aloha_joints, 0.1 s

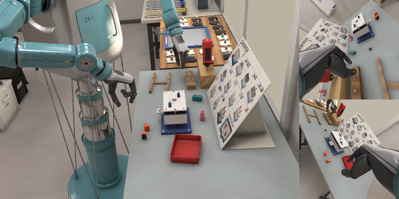R joints 69 70 -87 114 84 -40 -14, 410 -248 1018, 0 0 -100, 57 82 0, 17, tips 15 24 124, 15 69 125, 7 44 74. L joints 39 72 -77 120 34 -33 33, 359 263 920, 0 1 -100, -82 57 0, 11, tips 16 -27 124, 16 -63 125, 6 -44 74. Torso joints 436. Base. Camera 1036 -1015 1599, -49 71 -51, 85 52 -9
[0.684, 1.249, -1.338, 2.086, 0.595, -0.577, 0.579, 0.12, 0.016, -0.027, 0.124, 0.016, -0.063, 0.125, 0.006, -0.044, 0.074, 1.211, 1.230, -1.517, 1.998, 1.460, -0.691, -0.251, 0.18, 0.015, 0.024, 0.124, 0.015, 0.069, 0.125, 0.007, 0.044, 0.074, 0.436, 0.000, 0.000, 0.000]

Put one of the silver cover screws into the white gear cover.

[0.804, 1.323, -1.482, 1.994, 0.975, -0.396, 0.098, 0.11, 0.015, -0.029, 0.124, 0.016, -0.066, 0.126, 0.006, -0.043, 0.073, 1.211, 1.229, -1.517, 1.997, 1.459, -0.692, -0.251, 0.18, 0.015, 0.024, 0.124, 0.015, 0.069, 0.125, 0.007, 0.044, 0.074, 0.436, 0.000, 0.000, 0.000]
